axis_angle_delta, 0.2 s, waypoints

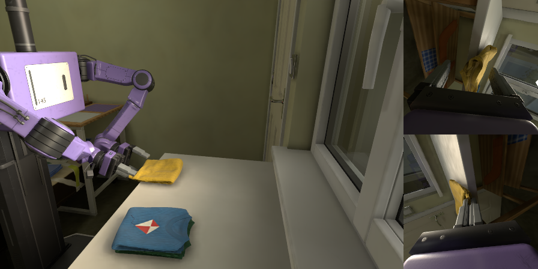R 398 25 778, 90 9 -42, -42 0 -91, 5. L 394 134 767, 92 -8 -38, 38 0 93, 90. Base. Camera 839 -786 1258, -18 93 -33, 98 20 1

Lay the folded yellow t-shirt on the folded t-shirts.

right position: 0.0 0.0 0.0; rotation: 0.65 0.74 0.19 0.2; gripper: 0.3
left position: 2.3 -0.1 0.2; rotation: -0.07 0.90 0.44 0.1
base: 0.0 0.0 0.0
